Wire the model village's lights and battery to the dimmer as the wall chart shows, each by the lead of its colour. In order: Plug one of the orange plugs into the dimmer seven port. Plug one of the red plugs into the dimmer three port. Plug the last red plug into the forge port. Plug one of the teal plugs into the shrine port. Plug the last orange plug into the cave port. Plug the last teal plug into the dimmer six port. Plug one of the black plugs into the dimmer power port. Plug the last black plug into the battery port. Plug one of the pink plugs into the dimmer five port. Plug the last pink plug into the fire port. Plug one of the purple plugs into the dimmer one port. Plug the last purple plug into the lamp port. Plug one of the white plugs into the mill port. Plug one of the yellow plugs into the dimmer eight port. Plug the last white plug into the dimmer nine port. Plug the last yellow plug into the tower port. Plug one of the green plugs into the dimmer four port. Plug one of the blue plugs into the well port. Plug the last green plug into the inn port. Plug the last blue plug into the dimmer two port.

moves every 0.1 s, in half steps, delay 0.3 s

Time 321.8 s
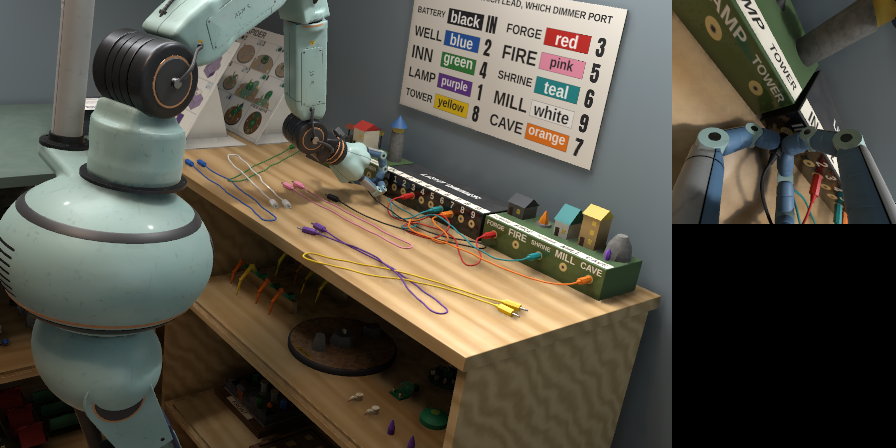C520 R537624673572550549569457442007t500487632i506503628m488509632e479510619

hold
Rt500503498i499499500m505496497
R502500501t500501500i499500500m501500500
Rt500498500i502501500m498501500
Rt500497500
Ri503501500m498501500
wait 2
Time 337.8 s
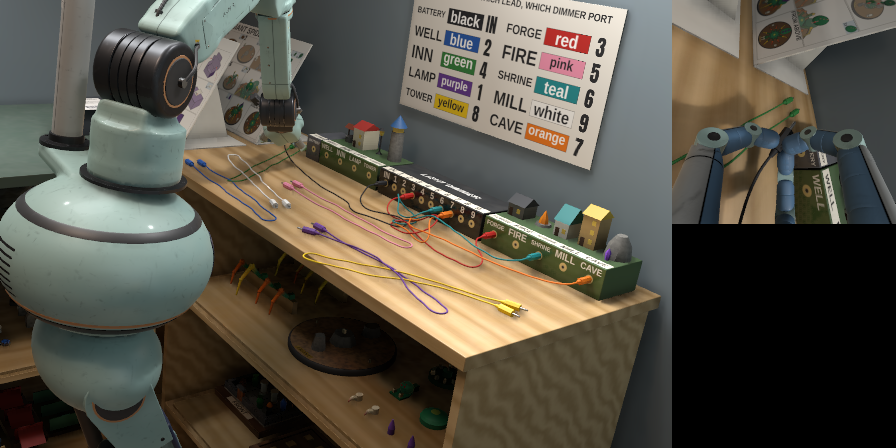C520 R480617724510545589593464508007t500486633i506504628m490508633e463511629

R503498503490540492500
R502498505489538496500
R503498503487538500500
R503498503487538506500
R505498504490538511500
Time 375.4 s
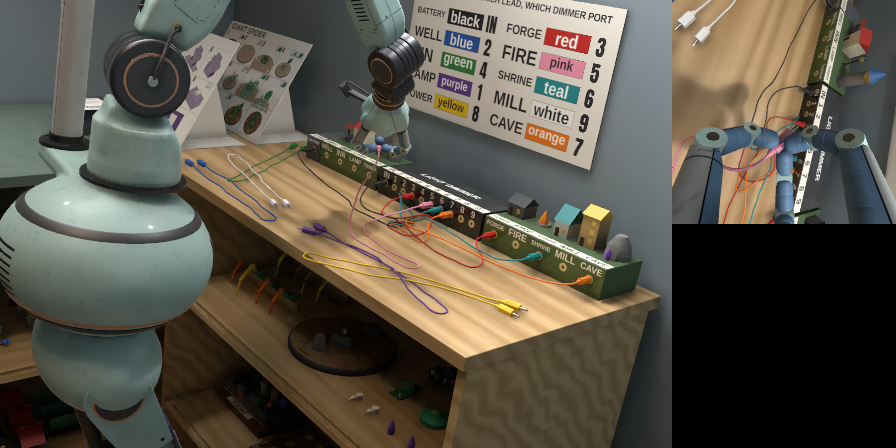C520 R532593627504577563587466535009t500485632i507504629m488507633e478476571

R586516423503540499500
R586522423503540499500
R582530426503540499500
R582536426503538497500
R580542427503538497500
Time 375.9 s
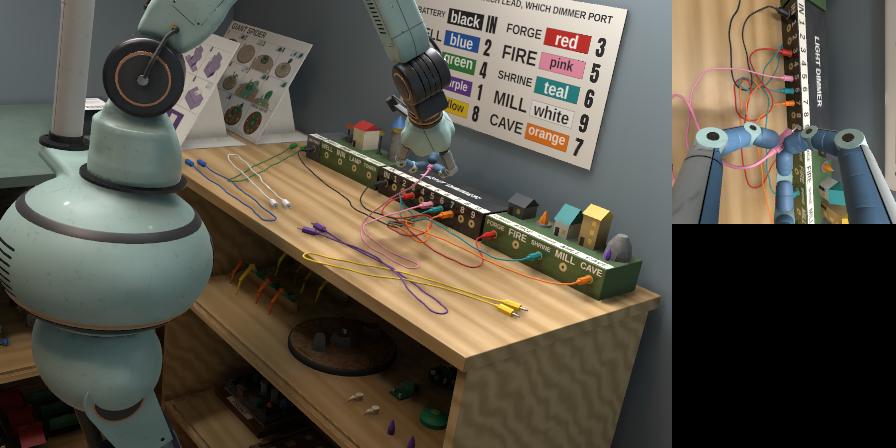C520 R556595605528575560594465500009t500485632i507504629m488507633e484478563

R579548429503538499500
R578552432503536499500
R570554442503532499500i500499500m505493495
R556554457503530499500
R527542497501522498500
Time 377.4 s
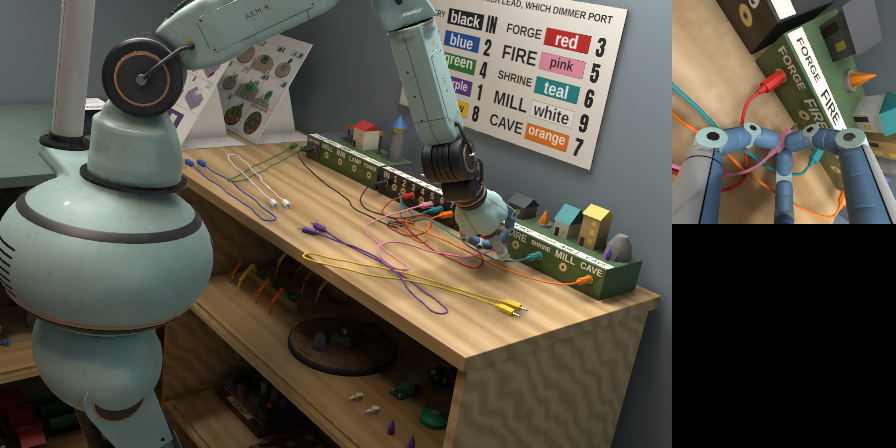C520 R590625591556572540579466450009t500485632i509505631m488507633e509504563

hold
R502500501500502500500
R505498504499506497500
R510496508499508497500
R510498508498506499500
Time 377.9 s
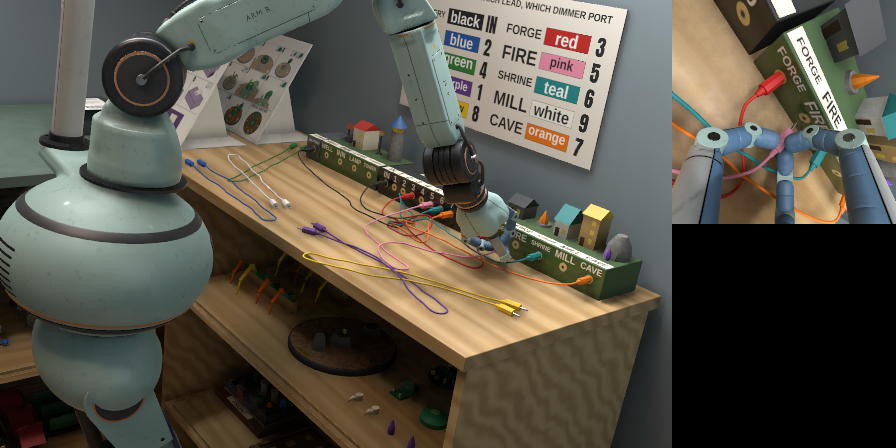C520 R590626592557572540579466449009t500486632i508505630m489508633e510505563

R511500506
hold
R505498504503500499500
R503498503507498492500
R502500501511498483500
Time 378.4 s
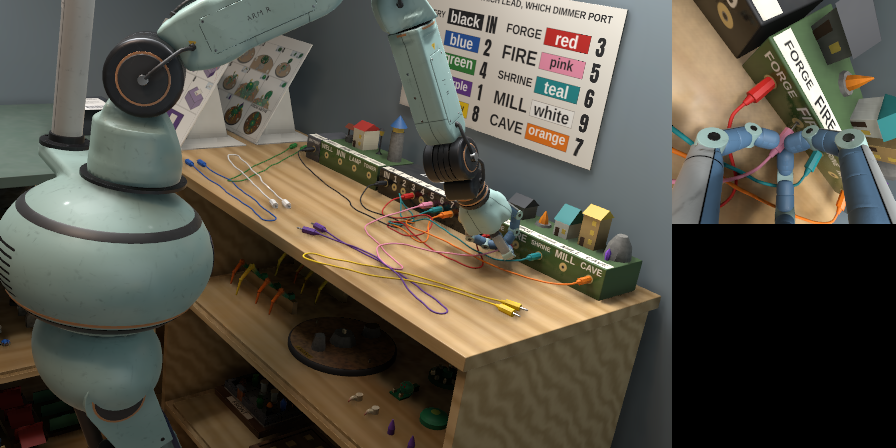C520 R593625594559572537577465446008t500486632i508505630m489508633e510506565

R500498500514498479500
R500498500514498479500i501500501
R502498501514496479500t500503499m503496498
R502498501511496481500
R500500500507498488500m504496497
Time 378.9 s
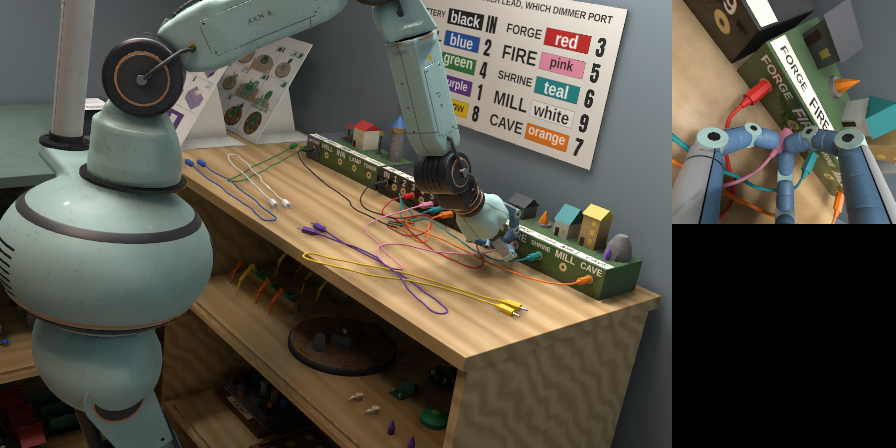C520 R593625594566561543573460444008t500486632i507505630m489508633e511508564

R500500500504500495500t500504498i499499500m505495497
hold
Rt500503498i500500501m504496497
Rt500504498i500501500
Ri500500499m505495497
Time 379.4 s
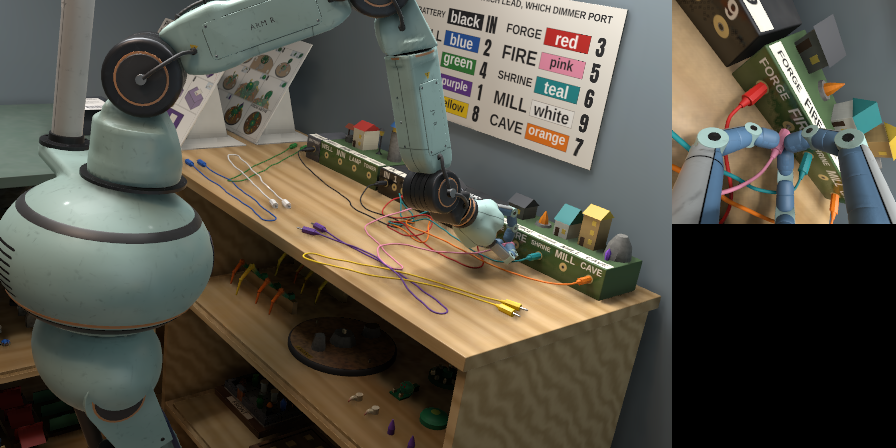C520 R593624594572550548569457442008t500486633i508504630m489508633e514512562

R501500503t500505498i499499499m505495496
R503502503t500505497i498499498m506494495
R505502504t500506496i497498498m507494494
R507500505t500507496i497498498m508493494
R507500505t500507496i497498498m509492494
R506500506t500508496i496498498m510492493
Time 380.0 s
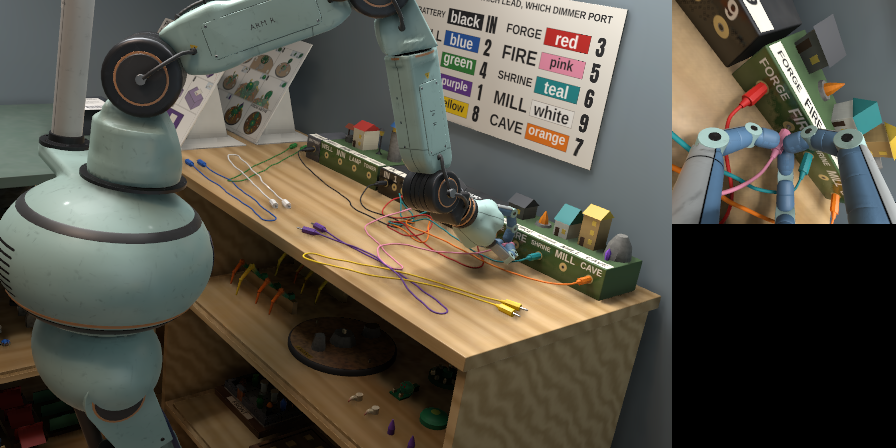C520 R593624594572550548569457442007t500486633i507504630m489509633e514512562

R506502506t500508495
Ri496498498
hold
hold
R502500501i497498499m509492493
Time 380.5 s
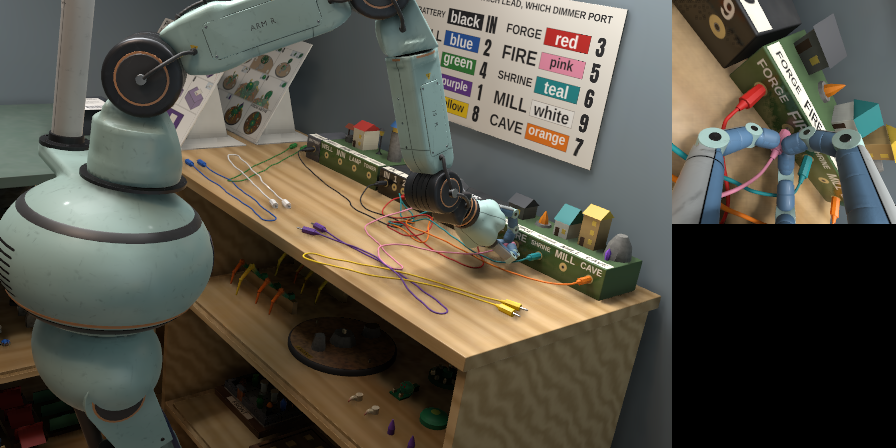C520 R594624595572550548569457442006t500486633i505503629m489509633e514513563

R500500500t500503497i502501501m504495496
Rt500499499i507504503m498498498
Rt500497500i509505504m496500499
Rt500497500
Rm497500500
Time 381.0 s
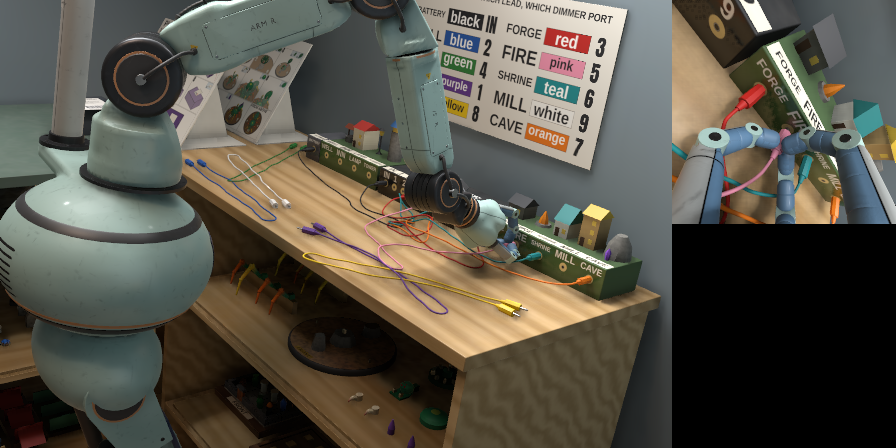C520 R594624595572550548569457442007t500486633i505503629m489509633e514513563

Rm498500500
R498500499m499500500
R491500495
R487500489m501500500
R489502490500496500500
R492504493500492500500
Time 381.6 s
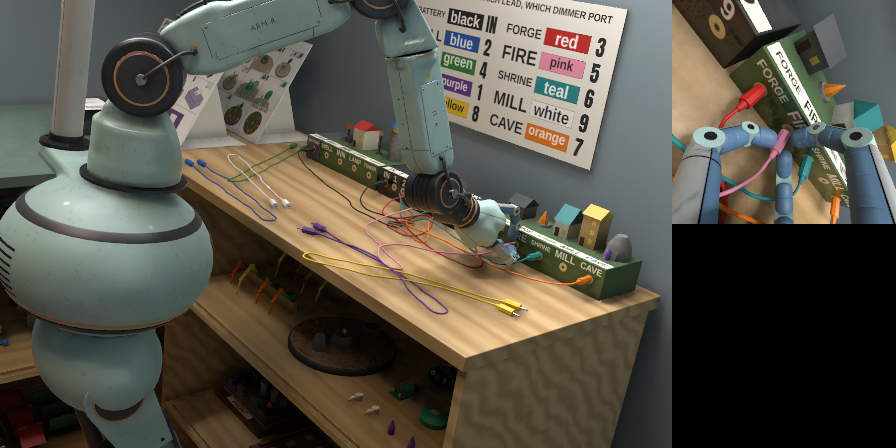C520 R594624595572550548569457442017t500483633i514508633m485509632e514513563

R497504497500492500500
hold
R500500500
Rt500505500i496497500m504497500
hold
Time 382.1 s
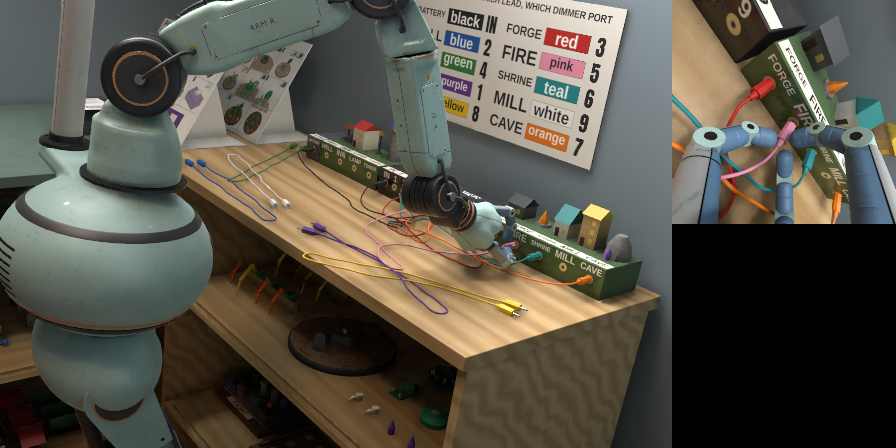C520 R592625593570550551571457445017t500483633i514508633m486509632e514513560

Rt500505500i495497500
Rt500504500i495497500m504497500
Rt500504500i495498500m504497500
Rt500505500i495497500m504498500
Rt500501499i498499499m502499499
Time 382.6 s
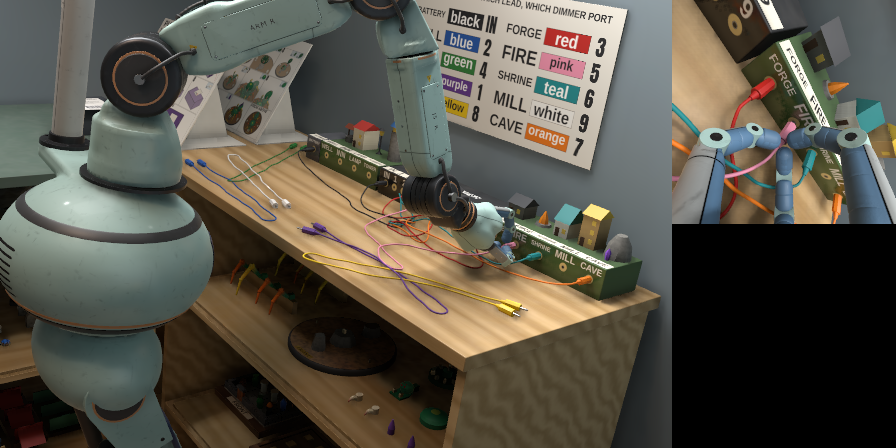C520 R592625593570550552572457445008t500488633i510506633m490506632e514513560

Rt500504497i494497496m505497496
Rt500507495i491495493m509495493
Ri490495493m510495493
hold
R507500505
R514500509
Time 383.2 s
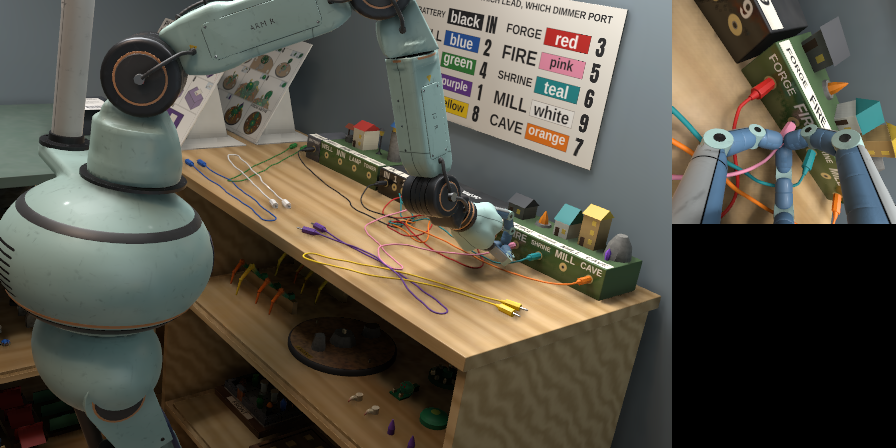C520 R592625593570550552572457445004t500490634i508504634m491505634e514513560

R517500512
R519502513
R519500513
hold
R515504512
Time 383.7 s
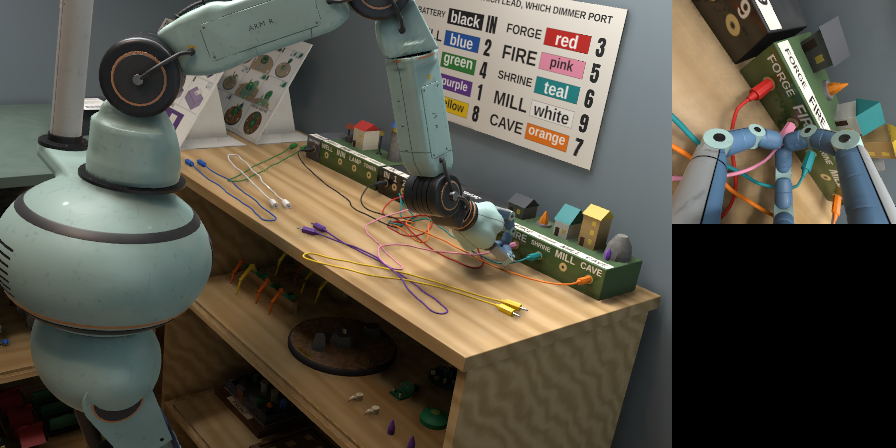C520 R592625593569550552572457445004t500489634i507504633m490505634e514513561

hold
hold
R507504505
R500504500i492495495
Rt500504496i497498496m506498495
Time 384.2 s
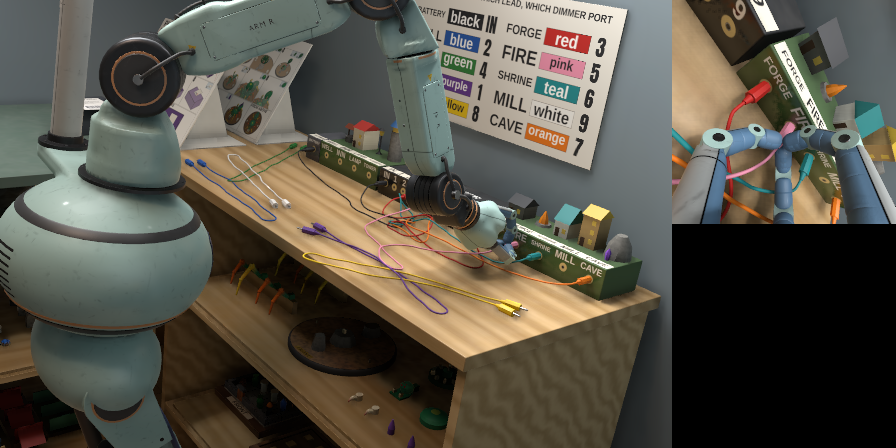C520 R593624594570550552572457445004t500489633i507504632m490505633e514513561

Rt500495499i505503499m497502498
Rt500490499i511506500m492505499
Rt500489500i512507501m490506500
hold
hold
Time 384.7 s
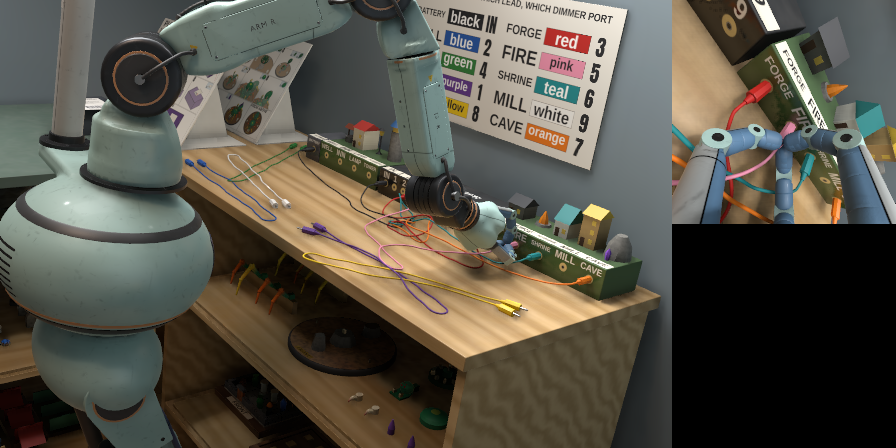C520 R593625594570550552572457445006t500488632i508505631m490506632e514513561

Ri501501500
hold
R496500499
R491498495
R487496489
R484494486
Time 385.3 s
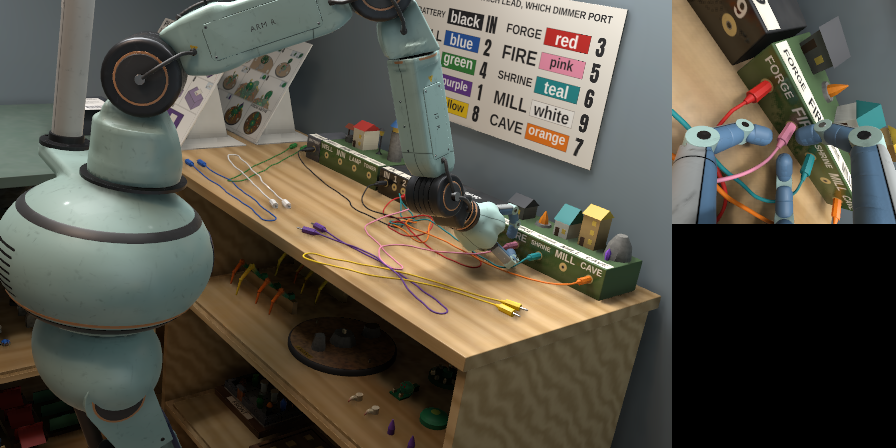C520 R593625594570550552572457445028t500478633i519511633m481511633e514513561

R486494491
hold
R500500500
hold
R498498499
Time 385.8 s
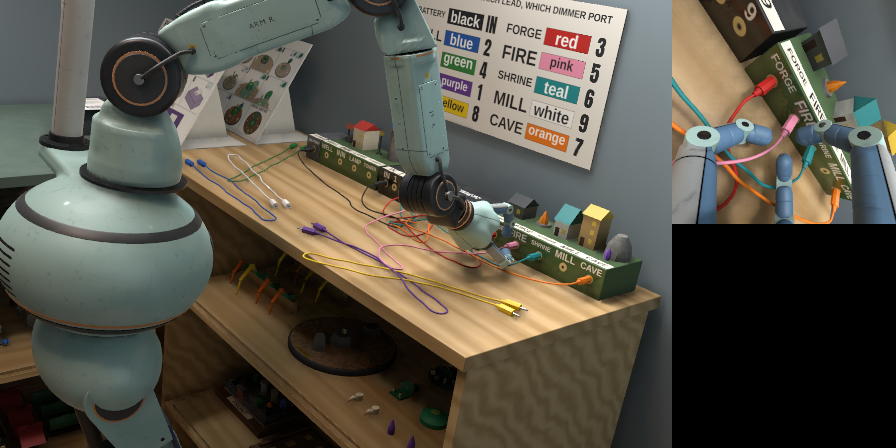C520 R590624591570550552572457445028t500478633i519511633m481511633e513511559

R490490492
R478480484
R461466477498498499500
R448456473498490499500m501499500
R439460480494474500500t500501500
R434470495489456500500
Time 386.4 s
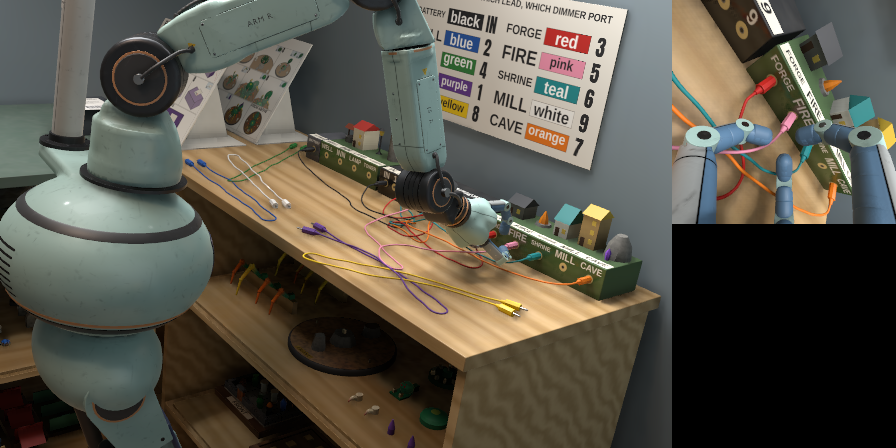C520 R588622590570550551572457445028t500478633i519511633m481511633e512508558

R430476504485444499500
R426482509484436498500
R426488511483434500500
R426490511483432500500
R428494512483432500500
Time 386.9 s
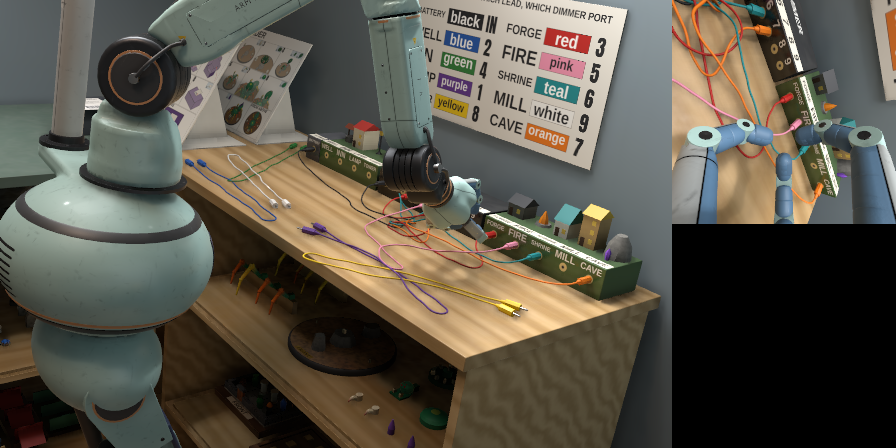C520 R570612587553554565583452472026t500479633i519511633m482510633e505497551

R428496512483432500500
R427498514483432500500
R427502514483432500500
R426506516481432499500
R426508516481434499500
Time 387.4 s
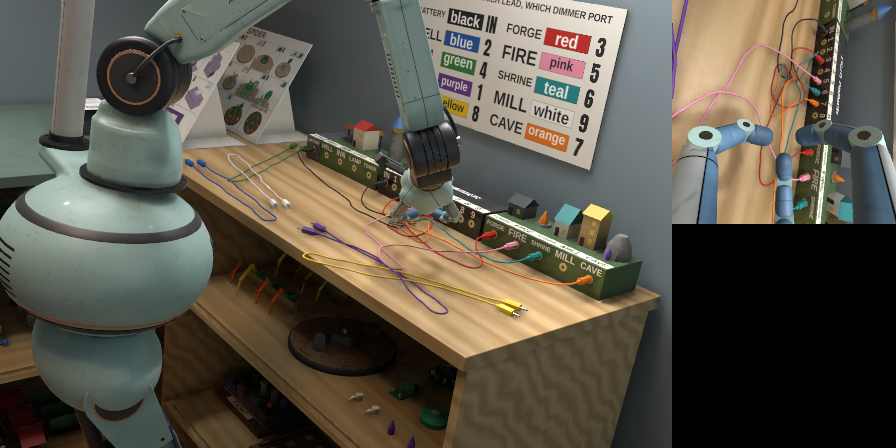C520 R549610590510565575581451531026t500479633i519511633m482510633e501492550

R426510518483434500500
R427514518483434500500
R427520518481432499500
R430524517483436500500
R441534515487452500500
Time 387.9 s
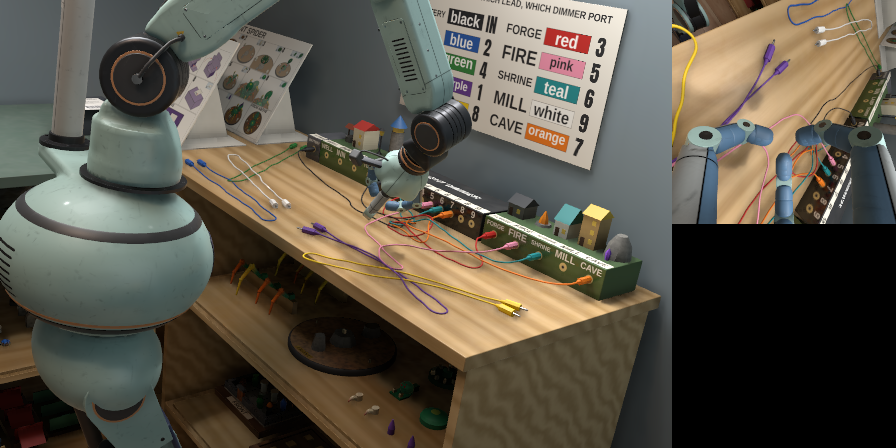C520 R528611594469576557546459579026t500479633i519511633m482510633e499490558

R457542512492468499500
R476538508496484501500
R490528505
R496516501
hold
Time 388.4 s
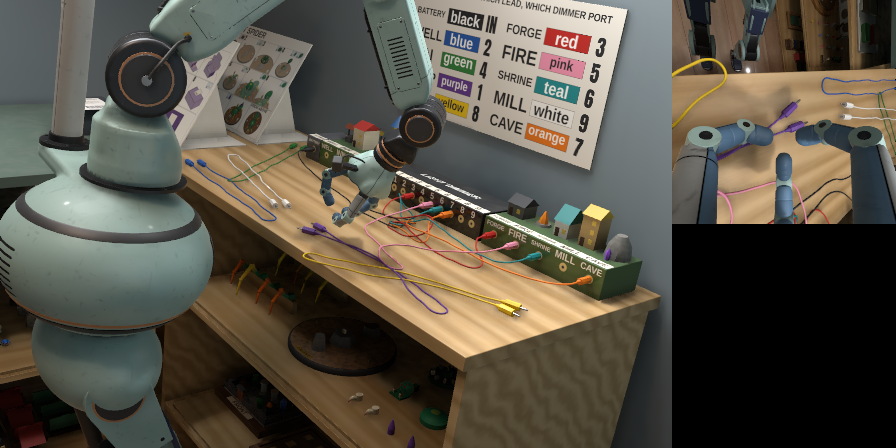C520 R510620597449582526502470596026t500479633i519511633m482510633e499493571

R500500500
hold
R499500502500502500500
R496502505500510500500
R489502507500520500500
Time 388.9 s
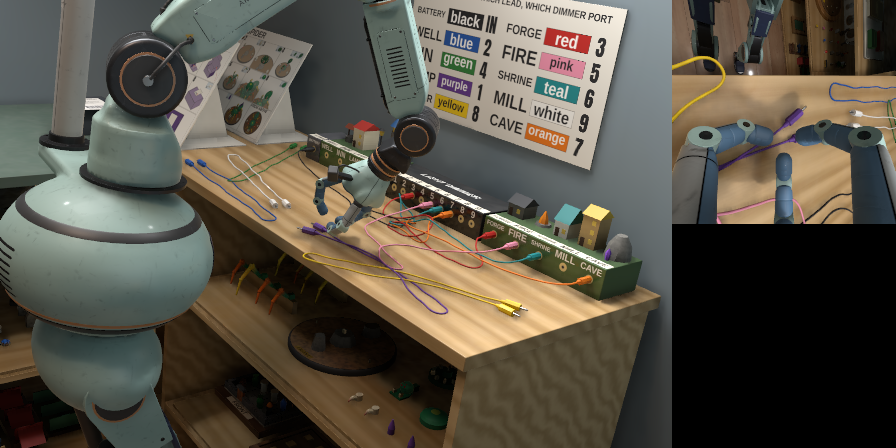C520 R509624597448582525500471596026t500479633i519511633m482510633e500495572

R485502507500530500500
R483504511500534500500
R481504512500536500500
R481504512500536500500
R481504512500536500500
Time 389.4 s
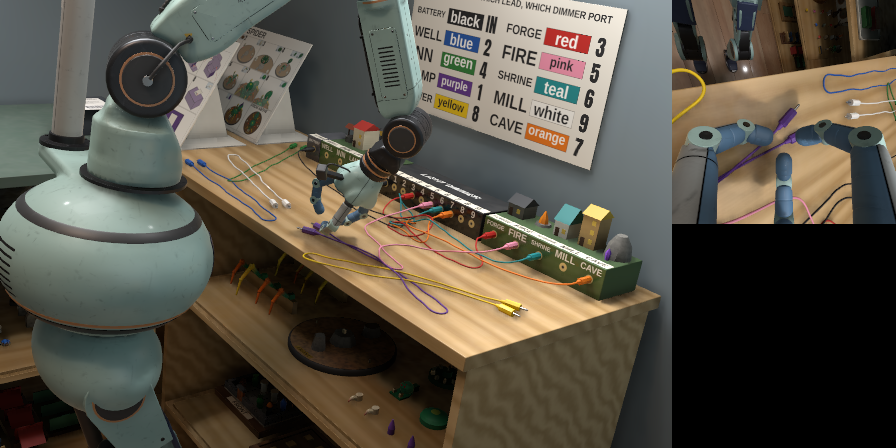C520 R506624599453582533516471594026t500479633i519511633m482510633e499494571

R481504512500536500500
R481504512500534500500
R483506511500530500500
R487514508503520499500
R490520505
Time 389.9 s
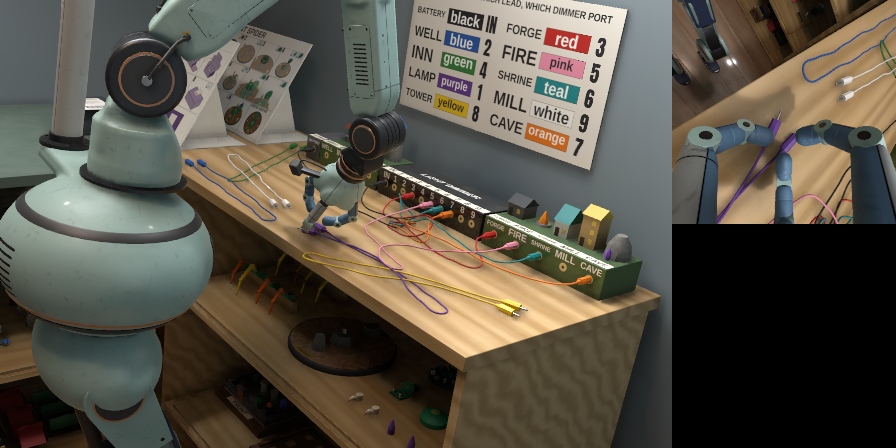C520 R501625603467582546547472584026t500479633i519511633m482510633e497490570

R491518495500492500500
R490510486500478500500
R492504480500470500500
R493502478500466500500m499500500
R494502481499464502500m499500500
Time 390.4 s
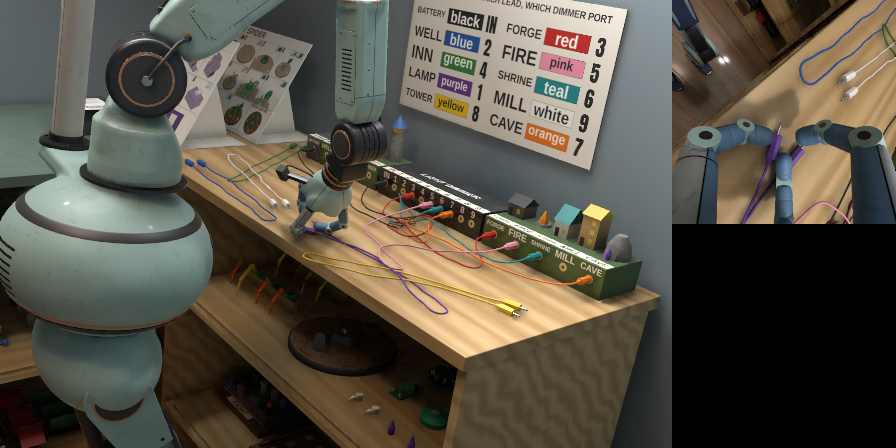C520 R498629604470582549553471580026t500479633i519511633m482510633e498492570

R495500485497464501500
R494500487498464499500m499500500
R494500487500464500500
R496502488499466502500
R497502490500472500500
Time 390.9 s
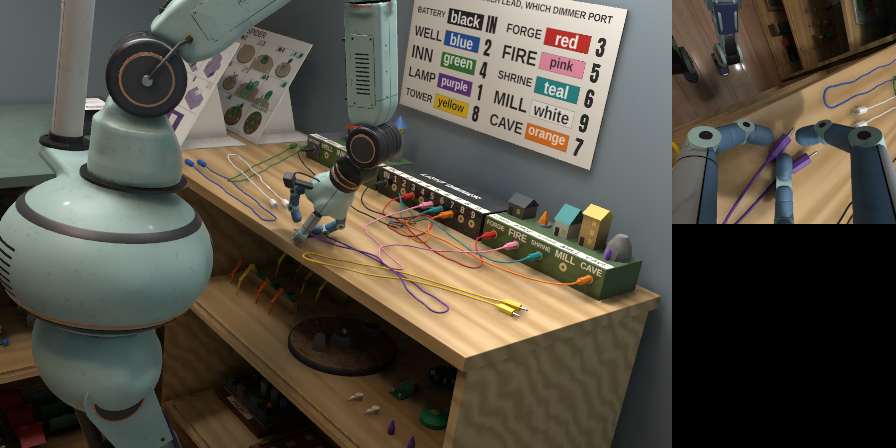C520 R496630599458582539528471592027t500479633i519511633m481511633e500494571

R499504496500482500500
R504506499
R508508503
R509508503
R509508505t500499500
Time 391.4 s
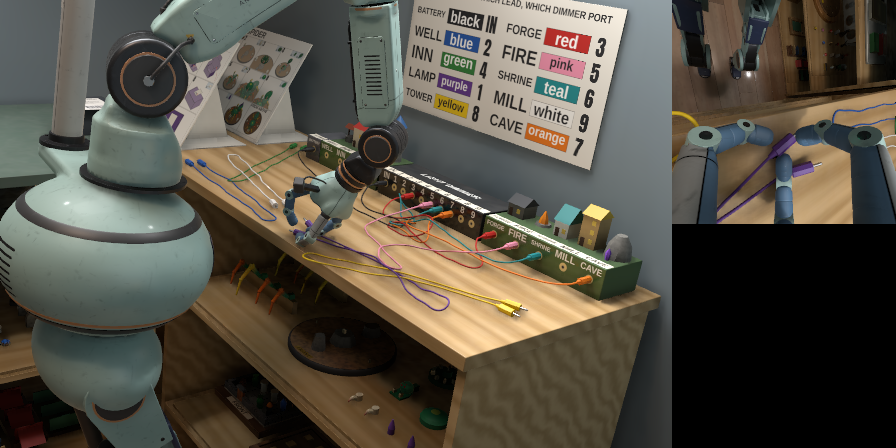C520 R495630596449582526502471596027t500479633i519511633m481511632e500495573

hold
hold
Rt500498501m496500502
R503506503m495500502
R501506509t500498502
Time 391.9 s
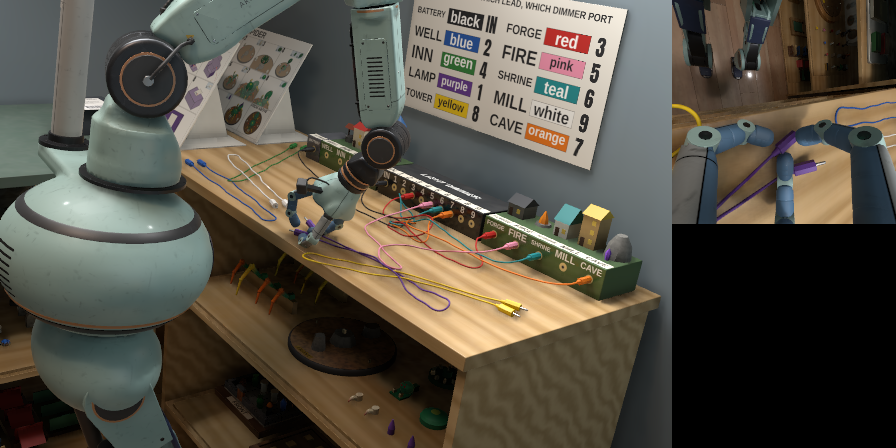C520 R496631596449582525502472596025t500479632i519511633m484511631e501496574

R500506513t500504501i496497500m501498502
R498506512m502498502
Rt500506500i496497500m503499501
Rt500505500i495497500m504498501
Rt500504500i495497500m504498500
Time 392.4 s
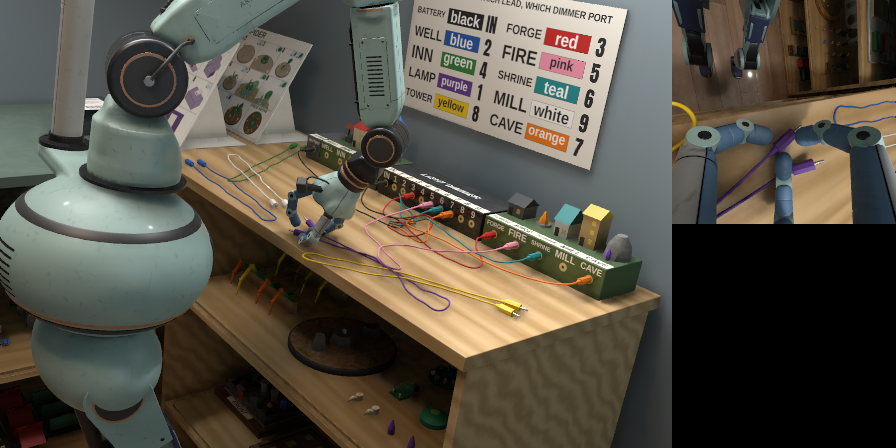C520 R496631597449582525502472596025t500478633i518511633m483509632e501496574

Rt500504500
Rt500499500m499499500
Rt500502499i497498498m503497498
Rt500504497i494497496m505496496
Rt500504498
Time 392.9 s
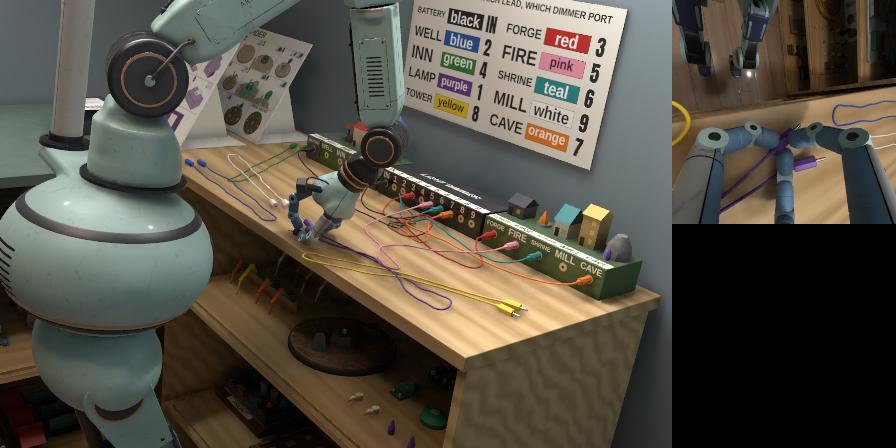C520 R496631598449582525502471596012t500486633i512507633m488508633e501496575

hold
R499496502t500504497i496498498m506495496
R497488501t500505497i496498498m507495495
R498480499t500504497i498499499m506495496
R500474500t500504498i499499500m505496497
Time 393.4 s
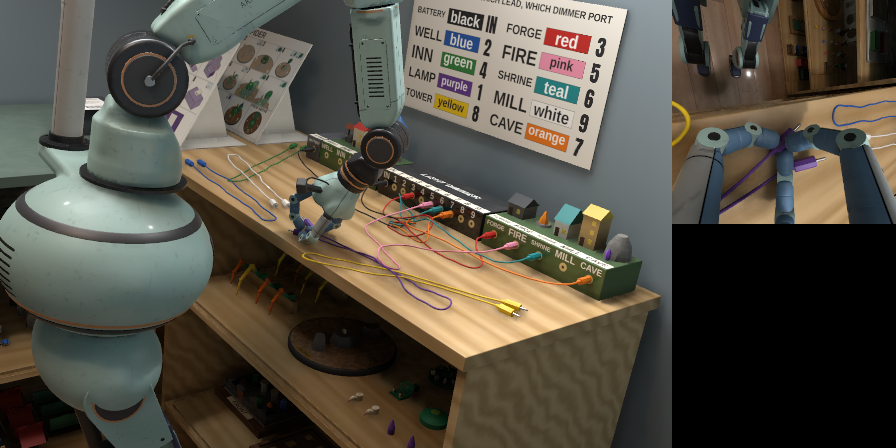C520 R496631598449582526502471596009t500486633i508505630m488508633e501496575

R500472500
R500476500
R500486500
hold
hold
